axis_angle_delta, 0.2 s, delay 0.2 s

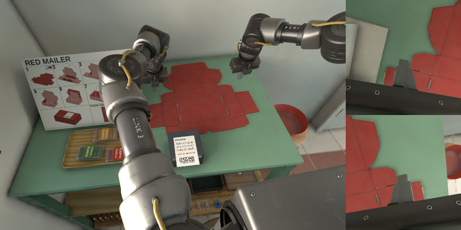R 714 -147 76, 26 -9 -96, -3 -100 9, 0. L 726 250 76, 26 7 -96, -3 -100 -8, 0. Base. Camera 58 261 706, 62 -8 -78, -18 -98 -4

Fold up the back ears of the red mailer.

right position: 0.2 0.2 -1.4
left position: 0.1 -0.2 -1.5; rotation: 0.16 -0.96 -0.21 0.1
base: 0.0 0.0 0.0
